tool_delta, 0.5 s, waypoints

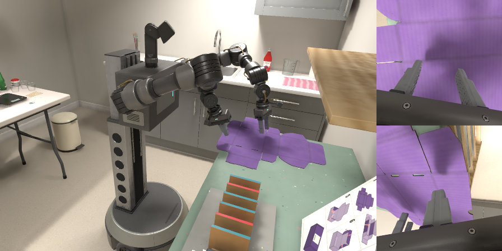R 218 575 1079, 50 86 5, -81 44 39, 0. L 430 581 1149, 20 97 -17, -62 -1 -78, 57. Base. Camera 1491, 2 45 89, 100 -5 0

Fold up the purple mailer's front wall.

R476574529501492501501 L493536536499499507503 B500500500
